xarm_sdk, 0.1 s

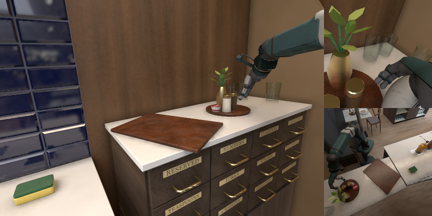R 203 -639 78, 38 -14 -91, -31 -95 1, 62, tips 15 8 125, 21 85 125, 4 85 125. Camera 355 189 228, 25 -94 -24, -97 -25 -5
arm.set_servo_cartesian([203.4, -638.9, 77.7, 179.3, -23.9, -17.8])
arm.set_gripper_position(549)
arm.move_thumb(14.9, 8.4, 124.6)
arm.move_index(21.1, 85.4, 125.3)
arm.move_middle(4.1, 85.5, 125.4)

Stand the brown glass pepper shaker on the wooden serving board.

arm.set_servo_cartesian([219.6, -646.2, 70.2, 180.1, -20.8, -13.6])
arm.set_gripper_position(553)
arm.move_thumb(14.6, 8.0, 124.7)
arm.move_index(21.1, 85.1, 125.8)
arm.move_middle(4.1, 85.6, 125.4)
